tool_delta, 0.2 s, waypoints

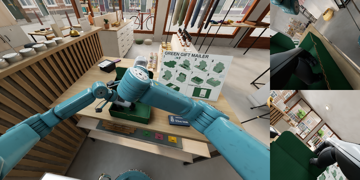R 29 247 370, 14 80 58, 19 -60 78, 0, tips 16 39 124, 21 52 125, 3 52 125. L -55 490 322, 4 98 21, -100 3 7, 35, tips 15 -24 123, 20 -73 124, 4 -74 125. Base. Head 8 45. Camera 1327, 0 70 71, 100 0 0

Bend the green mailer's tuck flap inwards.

R501485499483500500501t503525489i498487493m501491496 L503505514497501500505t501504501i501499501m500501500 B500500500
